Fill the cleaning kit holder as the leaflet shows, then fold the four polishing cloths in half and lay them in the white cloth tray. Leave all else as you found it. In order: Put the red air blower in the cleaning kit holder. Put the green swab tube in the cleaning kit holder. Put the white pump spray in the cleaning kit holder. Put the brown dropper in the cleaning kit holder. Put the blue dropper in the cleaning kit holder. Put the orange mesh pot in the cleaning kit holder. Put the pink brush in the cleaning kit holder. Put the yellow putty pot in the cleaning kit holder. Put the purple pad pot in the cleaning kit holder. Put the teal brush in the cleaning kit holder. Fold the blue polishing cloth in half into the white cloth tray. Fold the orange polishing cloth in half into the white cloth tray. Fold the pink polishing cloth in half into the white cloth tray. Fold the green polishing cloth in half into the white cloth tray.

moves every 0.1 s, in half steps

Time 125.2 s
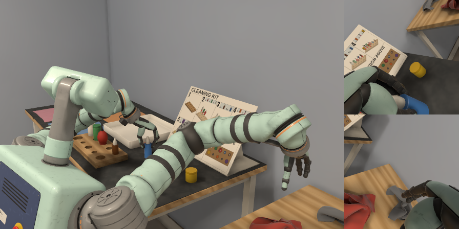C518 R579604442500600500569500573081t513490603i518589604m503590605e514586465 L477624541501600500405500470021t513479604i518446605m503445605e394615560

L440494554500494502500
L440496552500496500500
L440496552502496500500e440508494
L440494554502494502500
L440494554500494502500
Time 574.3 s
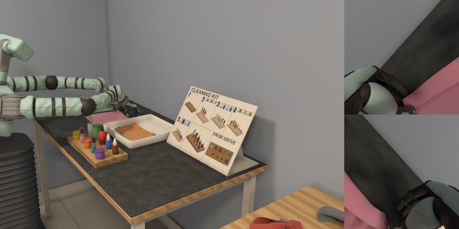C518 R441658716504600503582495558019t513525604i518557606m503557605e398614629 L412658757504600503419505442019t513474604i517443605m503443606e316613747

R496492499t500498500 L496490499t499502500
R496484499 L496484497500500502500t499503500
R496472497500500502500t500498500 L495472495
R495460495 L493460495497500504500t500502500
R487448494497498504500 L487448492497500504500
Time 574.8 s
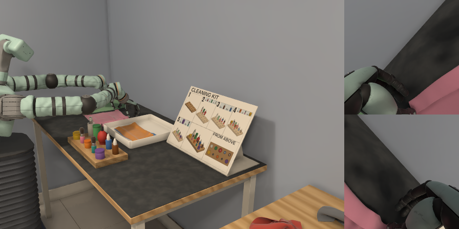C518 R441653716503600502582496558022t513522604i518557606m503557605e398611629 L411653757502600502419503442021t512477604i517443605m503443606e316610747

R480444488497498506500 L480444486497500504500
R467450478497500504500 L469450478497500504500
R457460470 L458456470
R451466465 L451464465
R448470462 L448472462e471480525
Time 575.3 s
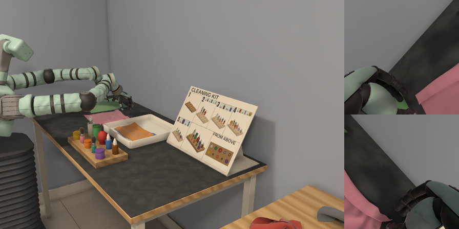C518 R432641710501600501581499558022t513522604i518557606m503557605e400605621 L403641751501600501419501442022t512478604i518443605m503443606e310604753

R448474462 L446474462
R448474462 L446474462
R447474464 L448476462
R447476464e501474472 L448476462
R446480462 L446480462
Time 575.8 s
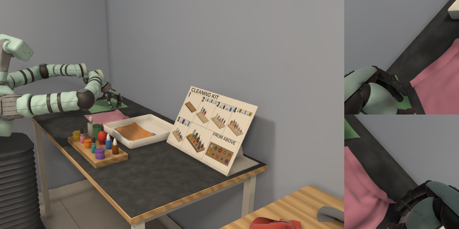C518 R418635699501600501581499558022t513522604i518557606m503557605e401599610 L388634741501600501419502442022t512478604i518443605m503443606e301598760

R444484460 L446484460
R444488462 L446488460
R446494462 L444494462
R446498462 L444498462
R444498460 L444498460
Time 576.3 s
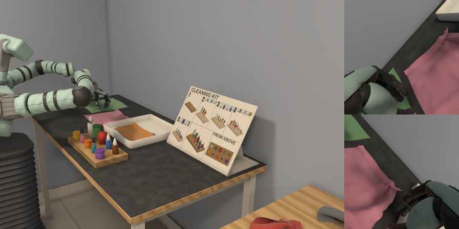C518 R403633689501600501581499558022t513522604i518557606m503557605e401594601 L374632730501600501419501442022t512478604i518443605m503443606e295592763

R444498462 L446498460
R447498464 L448498460
R455498468 L455498468
R464498475 L464498475
R474498483 L475498481
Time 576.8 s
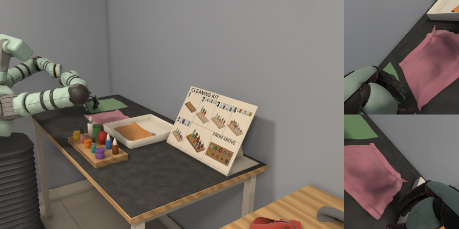C518 R390633680501600501581499558022t513522604i518557606m503557605e400590596 L361632721501600501419501442022t512478604i518443605m503443606e292587763

R485498491 L486498489
R492498497 L493498495
hold
R496496499
hold
Rt500497500i500503500m500503500 Lt500504500i500497500m500497499
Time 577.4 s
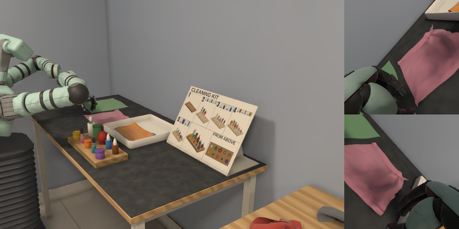C518 R388633678500600500581500558022t513522604i518557606m503557605e400590596 L359633719500600501419500442022t512478604i518443605m503443606e292586763

R500500500t500495500i500505500m500505500 L500498500t500505500i500495500m500495499
R503502505 L503502505m500496500
R508506510 L508508510i500498500
R512512514 L514512513
R517516519 L521516518
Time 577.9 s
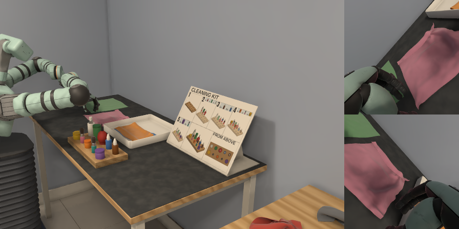C518 R391636681500600500581500558032t513517604i518562606m503562605e400591597 L362635722500600500419500442031t512482604i518438605m503439605e292589764

R521518522 L525520521500500500500
R522522524 L526522523
R524524525 L528524523
R524524525 L526526525
R522526524 L524526523
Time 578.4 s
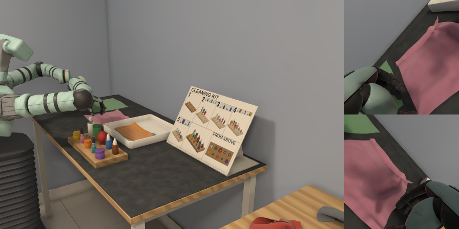C518 R398643688500600500581500558032t513517604i518562606m503562605e402598602 L370643729499600500419500442031t512483604i518438605m503439605e294596764

R517532519 L521530518
R512536512 L516536513
R507538507 L509540508
R504536503 L504540503
R500532500 L500534500498500500500
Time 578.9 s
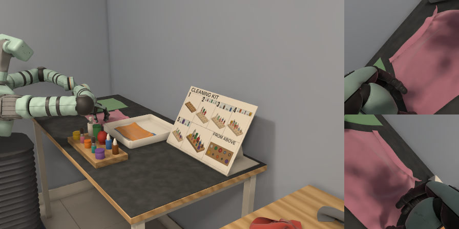C518 R401654691500600500581500558032t513517604i518562606m503562605e402605605 L374654731499600500419500442031t512483604i518438605m503439605e296604764

R498524500 L498524500
R498514500 L498514500
R498508500 L498508500
L498504500
hold
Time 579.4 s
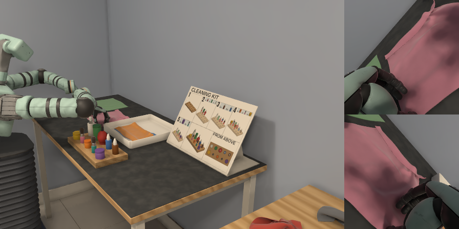C518 R401657691500600500581500558032t513517604i518562606m503562605e402608605 L374658732500600499419499442031t512483604i518438605m503439605e295607764

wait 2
R498498500
R498500500 L498498498
R498502500
R498504500 L498500500
R498502498
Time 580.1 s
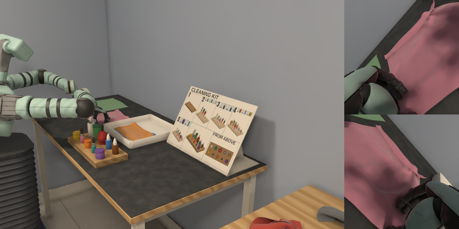C518 R401658691500600500581500558032t513517604i518561606m503562605e402608605 L374658732500600500419499442031t512483604i518438605m503439605e296607764

R498502498
L498498500
L500500498
L500500498
L498500500
hold
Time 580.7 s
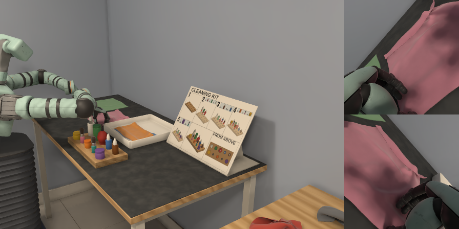C518 R401658691500600501581499558032t513518604i518562606m503562605e402608605 L374659732500600500419500442031t512483604i518438605m504439605e296608764

Rt500499501 Lm501499500
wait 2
R498500500t500505500i500494500m500495500 Lt500496500i500504500m500504500
Rt500506500 L500502498
Ri500494500m500495500 Li500504500
Rt500507499i500494499m500495500 L496500497t500497500i500505500m500504500
Rt500502499i500494500m500495500 Lt500497500m500504500
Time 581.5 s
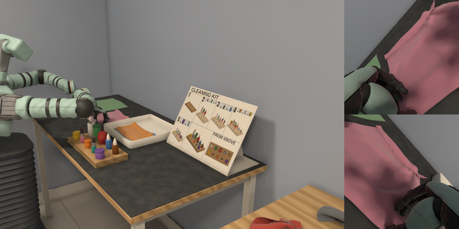C518 R401658691500600500581500558024t512519605i518555605m503556605e402608605 L374659732500600500419500442026t513479604i518440606m504442605e296608764

Ri500494500m500495500 L498502498t500497500i500506499m500504500
R500502500i500495500m500495500 Lt500497500i500501499m500505500
Ri500495500m500495500 Lt500497500m500505500
Ri500498500m500499500 Lt500496500m500502500
R496502497t501512498i500492497m500497499 Li500499500m500500499
